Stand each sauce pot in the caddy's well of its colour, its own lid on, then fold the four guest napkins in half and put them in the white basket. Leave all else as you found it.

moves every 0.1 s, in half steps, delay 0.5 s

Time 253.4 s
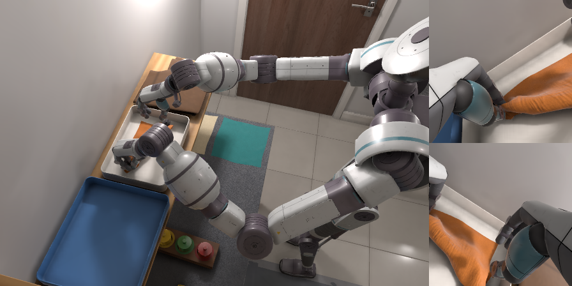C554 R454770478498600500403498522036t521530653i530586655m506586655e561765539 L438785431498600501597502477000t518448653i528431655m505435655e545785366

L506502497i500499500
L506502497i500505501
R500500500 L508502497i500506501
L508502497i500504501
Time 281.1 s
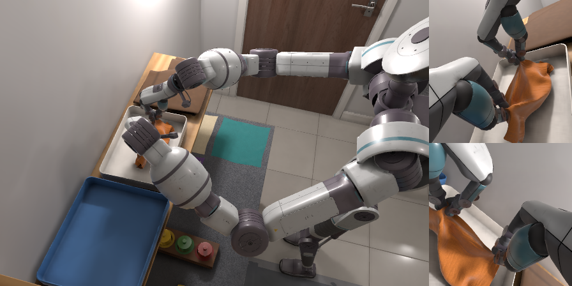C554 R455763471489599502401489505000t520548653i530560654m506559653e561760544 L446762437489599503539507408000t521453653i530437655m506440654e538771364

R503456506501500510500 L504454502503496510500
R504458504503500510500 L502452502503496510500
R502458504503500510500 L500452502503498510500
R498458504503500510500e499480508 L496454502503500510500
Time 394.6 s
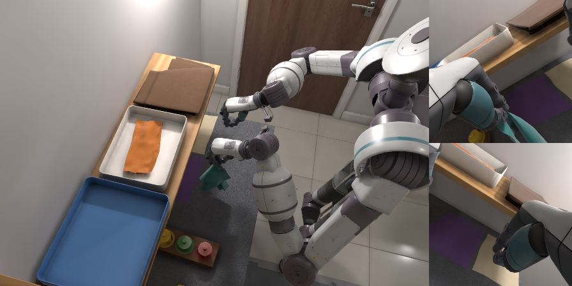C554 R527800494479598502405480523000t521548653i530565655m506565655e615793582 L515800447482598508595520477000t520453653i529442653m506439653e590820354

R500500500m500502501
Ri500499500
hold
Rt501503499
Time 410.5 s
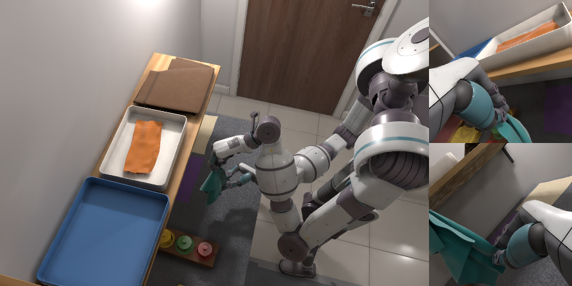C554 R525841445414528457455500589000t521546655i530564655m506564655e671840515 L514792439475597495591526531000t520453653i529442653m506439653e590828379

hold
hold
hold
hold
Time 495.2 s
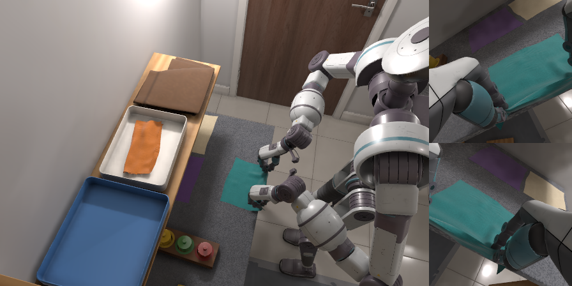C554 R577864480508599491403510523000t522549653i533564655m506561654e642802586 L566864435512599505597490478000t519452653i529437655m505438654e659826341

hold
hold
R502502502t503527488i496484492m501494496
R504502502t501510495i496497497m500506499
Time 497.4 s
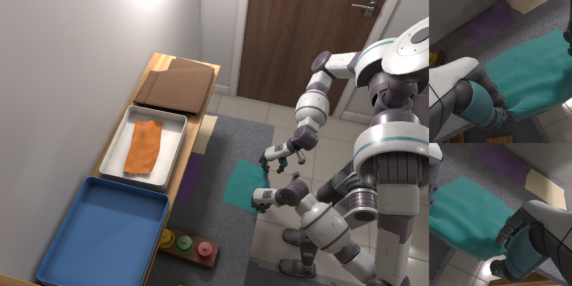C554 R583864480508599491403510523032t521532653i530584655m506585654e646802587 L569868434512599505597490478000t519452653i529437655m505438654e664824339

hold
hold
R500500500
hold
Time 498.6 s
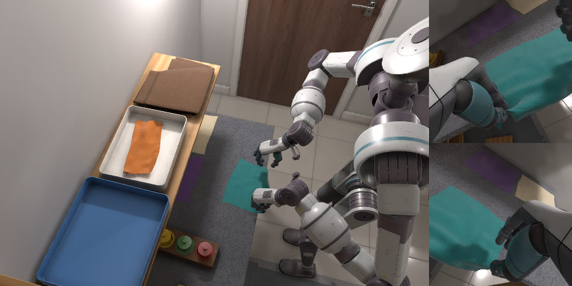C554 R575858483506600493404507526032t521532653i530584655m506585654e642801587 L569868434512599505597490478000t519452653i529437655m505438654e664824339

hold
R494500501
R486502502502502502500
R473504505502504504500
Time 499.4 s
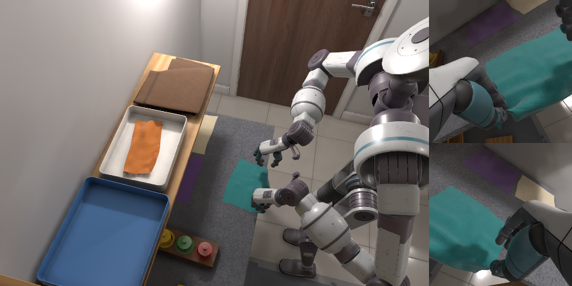C554 R575857483506600494404507526032t521532653i530584655m506585654e642801587 L569868434512599505597490478000t519452653i529437655m505438654e664824339

R455536505503510506500e486516480
R470540503
R484540502502502502500
R494530501
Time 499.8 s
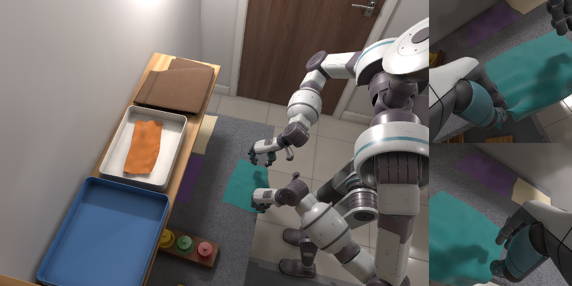C554 R567859485502600495405503530032t521532653i530584655m506585654e639802585 L570868434512599505597490478000t519452653i529437655m505438654e664824339

R498520502
R500510500
hold
hold
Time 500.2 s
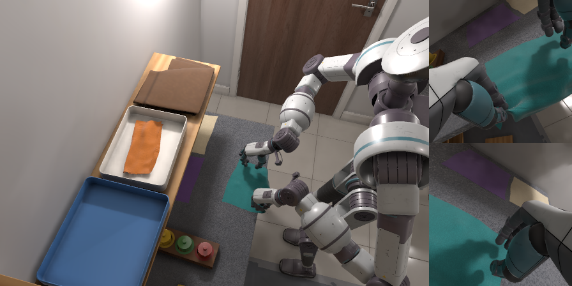C554 R558867486498600498407499536032t521532653i530584655m506585654e635805582 L569868434512599505597490478000t519452653i529437655m505438654e664824339

hold
R500504502 L502500500t506471489i500519492m501507496
R500506502 L504500498t504489495i501503498m501495499
L504500498t503509499i502486500m501483501
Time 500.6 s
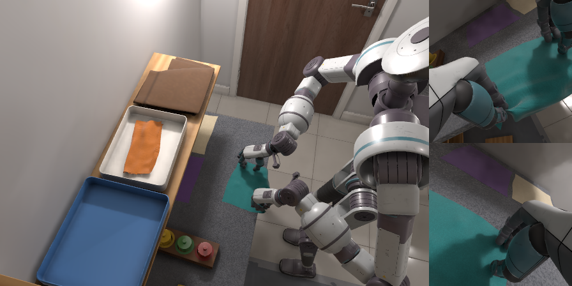C554 R557871486498600498407499536032t521532653i530584655m506585654e636806581 L569868434511599505597490478000t519452653i529437655m505438654e663824339

L504500498t503516500i503481499m501485500
Lt502519501i501479499m500484500
L502500500t501511501i501489500m500491500
L504500500t500503500i500497500
Rt501500501 L504500498
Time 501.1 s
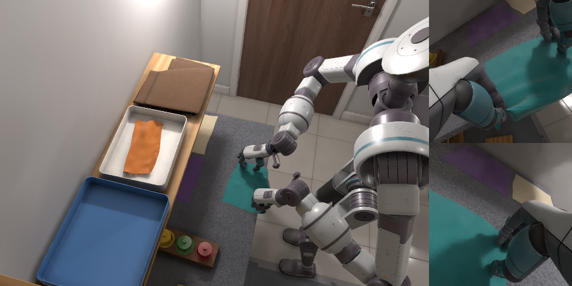C554 R557871486498600498407499536032t521532653i530584655m506585654e636806581 L570868434512599505597490478000t519452653i528435655m506435654e664824339

L504498498
hold
Rt501499500 L500496498
L500488498
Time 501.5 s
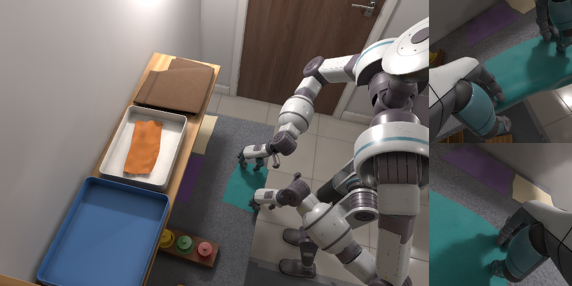C554 R557871486498600498407499536032t521532653i530584655m506585654e636806581 L571868434512599505597490478033t521469653i530415654m506417654e665824339

L498476496
L494468497500502500500
L482466500500504502500
L471468505500504504500
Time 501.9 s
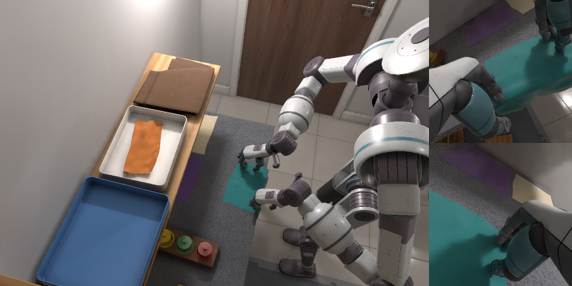C554 R557871486498600498407499536032t521532654i530584655m506585654e636806581 L572868434512599505597490478033t521468653i530415654m506416654e666823338

L465474506500506504500
L467484508500506502500
L473492507500504502500
R502506500 L483496504500502502500
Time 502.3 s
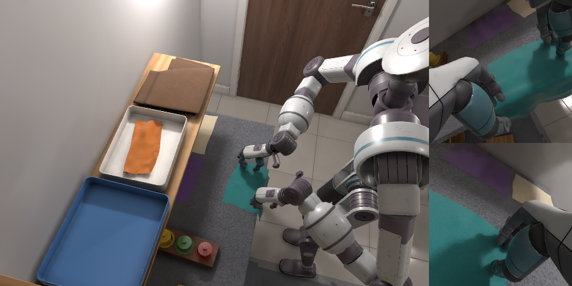C554 R557871486498600498407499536032t521532653i530584655m506585654e636806581 L571863433511599505597490477033t521468653i530415654m506416654e665823338

L494498501
hold
hold
hold
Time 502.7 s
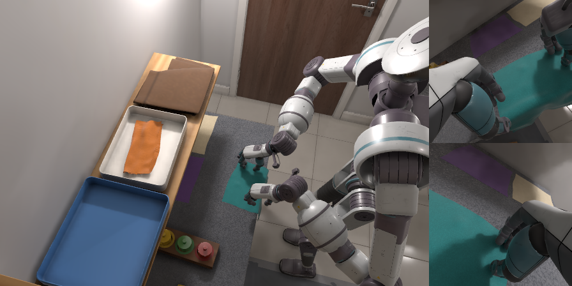C554 R557871486498600498407499536032t521532653i530584655m506585654e636806581 L564858434509600504596492473033t521468653i530415654m506416654e657825338

hold
L498498502
Rt501498501
hold
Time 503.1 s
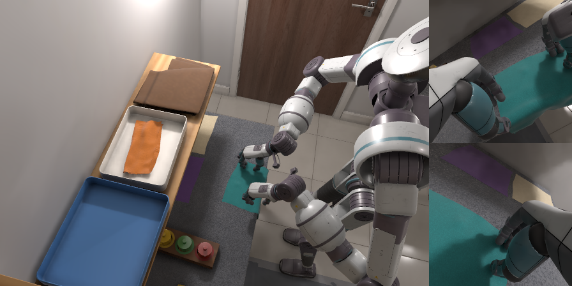C554 R557871486498600498407499536032t521532653i530584655m506585654e636806581 L563858435508600504596493472033t521468653i530415654m506416654e655825339

hold
hold
Rt501498500
hold
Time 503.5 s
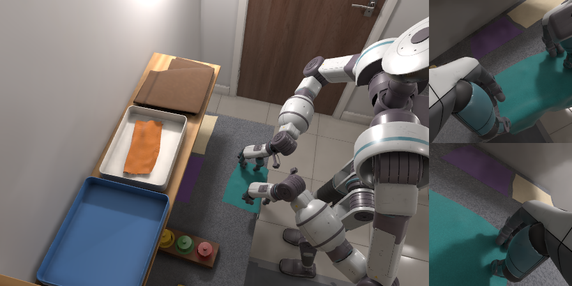C554 R557871486498600498407499536032t521532653i530584655m506585654e636806581 L563857435508600504596493472033t521468653i530415654m506416654e655825339

hold
hold
L494500501
L486500502502502502500
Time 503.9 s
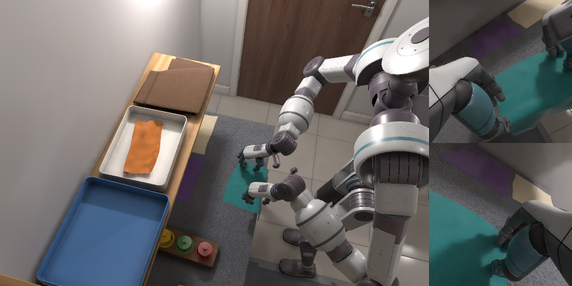C554 R557871486498600498407499536032t521532654i530584655m506585654e636806581 L563857435508600504596493472033t521468653i530415654m506416654e655825339

L473502507502502504500
L461506510501502506500
L452510513501504506500e463506508
L448512517501506506500
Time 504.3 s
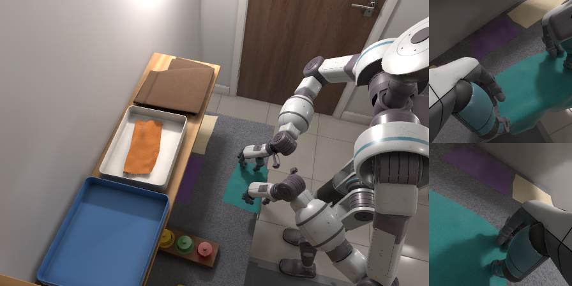C554 R557871486498600498407499536032t521532653i530584655m506585654e636806581 L563857435508600504596493472033t521468653i530415654m506416654e655825339

L446516516501506506500
L448520518502506504500
L452528519502506504500
Rt501498501 L458534518502506504500
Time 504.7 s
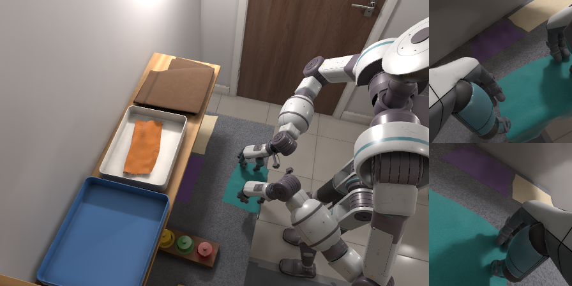C554 R557871486498600498407499536032t521532653i530584655m506585654e636806581 L556858437505600505596496471033t521468653i530415654m506416654e651826340

L473540511
L485540504500502500500
L494530501
L498518502
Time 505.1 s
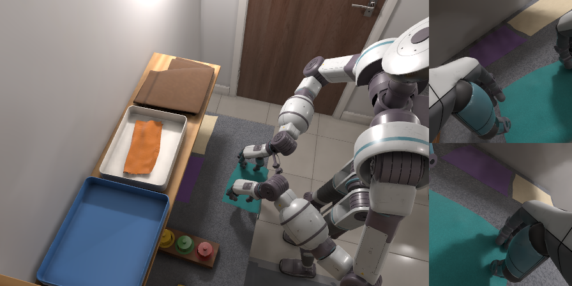C554 R557871486498600498407499536032t521532653i530584655m506585654e636806581 L544862440502600505594500466033t521468653i530415654m506416654e642828343

L500510502
hold
hold
R496506502t501497500 L496506500
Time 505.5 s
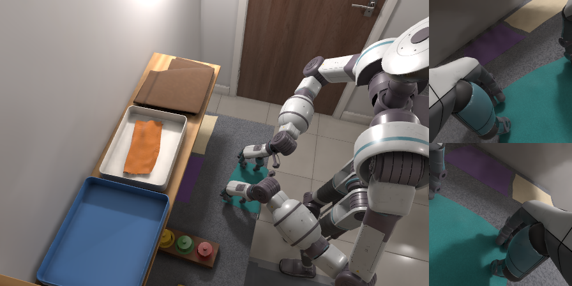C554 R557871486498600498407499536032t521532653i530584655m506585654e636806581 L539870442501600505593500464033t521468653i530415654m506416654e639829345

R492506501 L494506501t501499500
R484506502500498502500 L486506502500498502500
R475506503500496502500 L480506502500496502500t501498500
R467506507t502502500e482492502 L474506503502496500500t501497500
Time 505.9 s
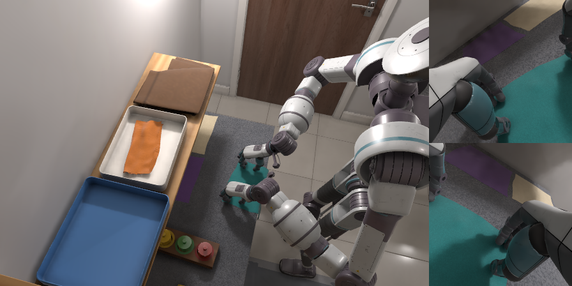C554 R557871486498600498407499536032t521532654i530584655m506585654e636806581 L539871442501600505593501464033t521469653i530415654m506416654e639829345

R461506508502496500500t502505500 L470506503502496500500t501496500
R459506508502496500500t502507499 L468506503500494502500t500494499i500501500m500501500
R459506508500496502500t502509499 L470506503500494502500t500491498i500503499m500502499
R461504508500496502500t502510499 L472506503500496502500t500491498
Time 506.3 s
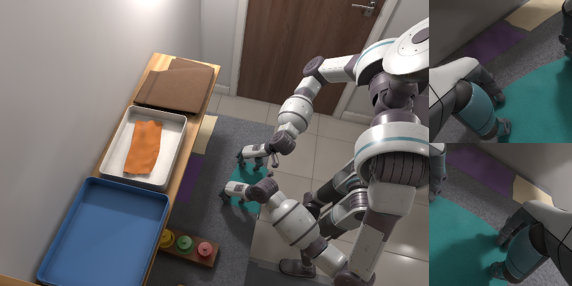C554 R556871486498600498406499535036t520528654i530584655m506585654e636806581 L538871443501600505593501464035t521471653i530415654m506416654e638830346

R463504508500494502500t501506499i500498500 L470504503500496502500i500502500
R463504506t500507499i500495499m500498500 L470504503500494502500i500501500m500501500
R461504508500496502500t500507499i500494499m500497500e482490500 L472502501
R461504506500496502500t500505499i500496499e480488500 L472502501500496500500
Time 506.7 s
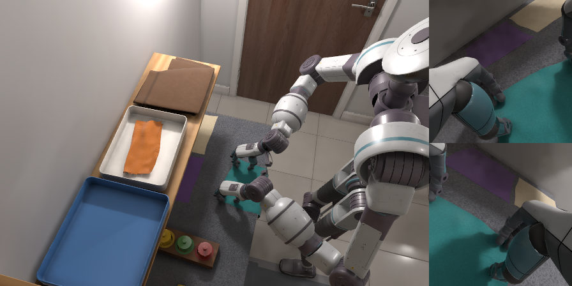C554 R548871487499600498405500532038t521526654i530584655m506585654e631804581 L532871443501600505595501468035t522471654i530416654m506416654e635831349

R463504506502494502500i500499500 L472502503500494500500t499500500
R467504507t500501500 L475502503t499502501i500499501
R473502505500496500500 L482502502500496502500m500499501
R481502504t500500501i500501500 L486502500
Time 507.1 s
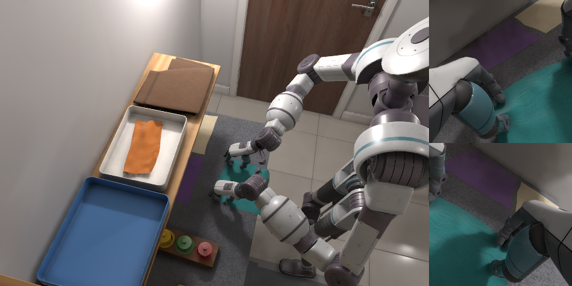C554 R540871489499600497404500529030t522532653i530581654m506583654e628803581 L526872444501600505596501471026t522464652i529418654m506418653e631832353

R488504503500498502500 L490504501m500500501
R492504501
Rt500501500i500504501m500502501
Rt501500499m500503500
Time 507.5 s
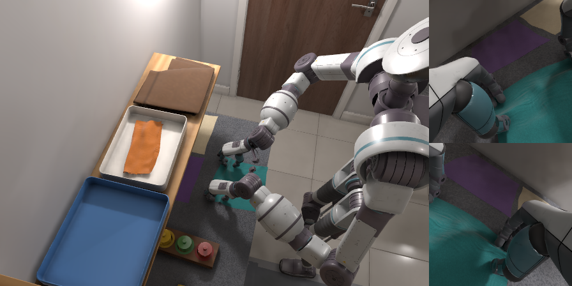C554 R533871490498600498403499526026t521534653i530579654m506581654e624801580 L520872445501600505597501474027t522465653i529418654m506419654e628833356

hold
R498504502i500502500 L500502500t500499500
R500496502i500501500 L500496498
R500484502500500500500t501502500 L500486498500498500500
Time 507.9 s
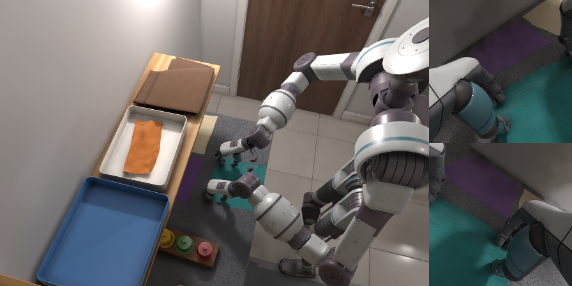C554 R531871490498600497403499524029t521531654i530580654m506581654e623800580 L519871445500600505597501475029t521467653i529418655m506418655e626833358

R504464502498498498500 L504466498500498498500e490496495
R508454503498498496500 L510454499500498496500t500502500i500498500m500497500e485496494
R508468501 L508468499
Rt500499500 L504492498
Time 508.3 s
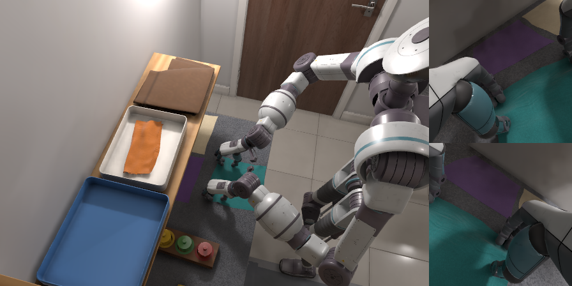C554 R531871490498600498403499524033t521530653i530584655m506584654e623800580 L519871445500600505597501475029t521467653i529418655m506418655e626833358

hold
hold
hold
hold
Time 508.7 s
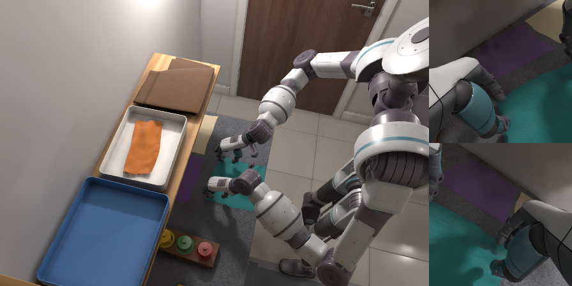C554 R531864491500600497403501523032t522532653i530584655m506584654e622798582 L520864444501600505597500477030t521467653i529417655m506417655e625833357

hold
R500502500
hold
hold
hold
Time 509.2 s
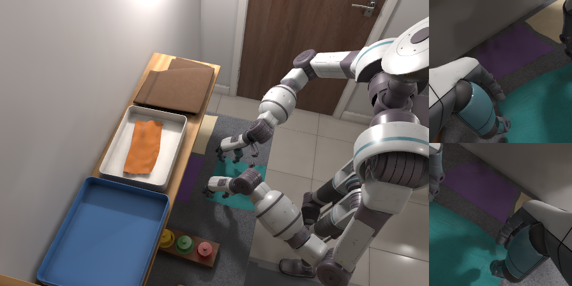C554 R532863491500600497403501523033t522531653i530584655m506584654e622798583 L520864444502600505597499477032t521468653i530416655m506415655e625833357

R518478498498500496500t500496500i500504500m500504500 L521478496498500496500t500503500i500497500m500497500
R539456494499498494500t500493500i500508500m500508500e502480518 L543454493497498494500t500507500i500493500m500494500
R555450492497498492500t500490500i500510500m500510500 L558450488495498491500t500510500i500490500m500491500
R563464491497500490500t500490500i500510500m500510500 L566462487495500489500t500511500i500489500m500489500
R564478489497500488500 L564476487495500489500t500508500
R553484490499500490500 L556484488497500492500
R537492492499500494500 L539494490497500492500
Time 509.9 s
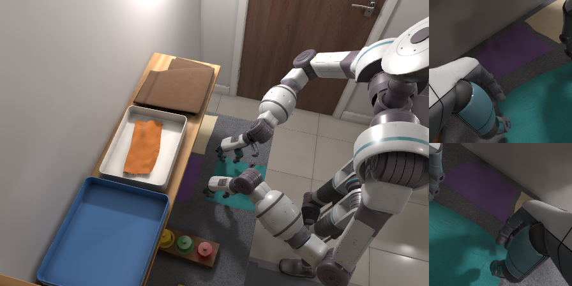C554 R533862490501600496403502523034t521531653i530585655m506585654e622797583 L521862444503600505597498477033t521469653i530415655m506415655e625833356

R525498495498500496500e502496504 L525498493
R512500499e498494502 L510500497
R502500500500500498500
hold
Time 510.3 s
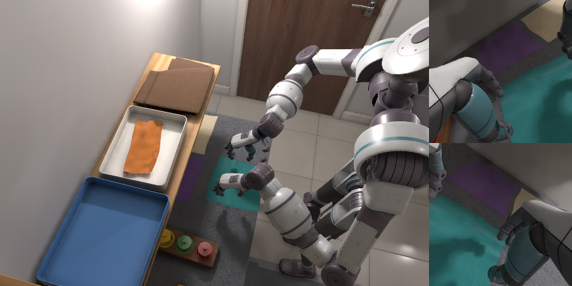C554 R546854488508600494403509523057t521519653i530597655m506597654e625795587 L535854442509600502597492478057t521480653i530403655m506403655e629832354

hold
R500504500502500502500 L498504500500500502500
R496510500501500506500 L496510502502500504500
R492520499503500510500 L494520503503500510500
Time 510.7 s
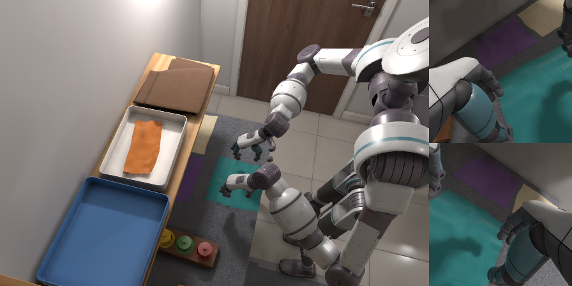C554 R552852487510599494403512523059t521518653i530598655m506598654e627794588 L541853440512599501597488478060t521482653i530402655m506402655e632832352

R490528501503500512500 L492530503502500514500
R488536501502500514500 L490538503502500514500
R488542503503500512500 L489542505503500512500
R492546501503500508500 L489546505503502508500
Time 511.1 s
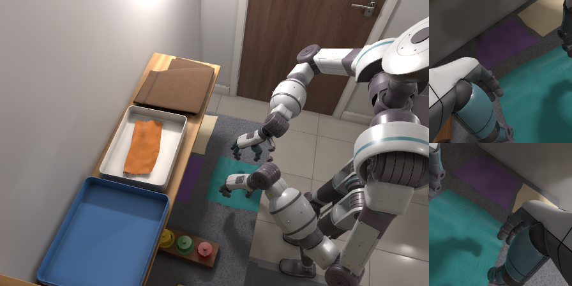C554 R552853487510599494403511523059t521518653i530598655m506598654e626794587 L540853440512599501597489478060t521482653i530402655m506402655e632832352

R492546503e505510492 L492546503
R496542502e502506496 L494544499
R498536502 L498538500
R502528500 L500526500
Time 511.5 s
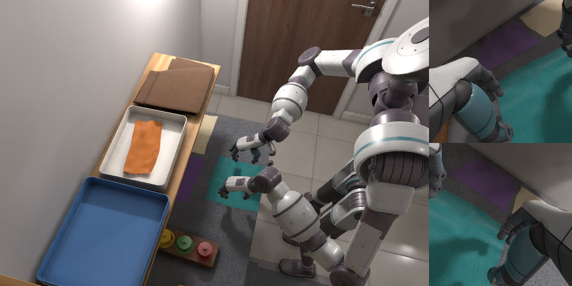C554 R549858488502600496403503523059t521518653i530598655m506598654e629797586 L538859441503600503597497478060t521482653i530402655m506402655e636832351

R500516500 L500514500
R500506500 L500506500
hold
hold
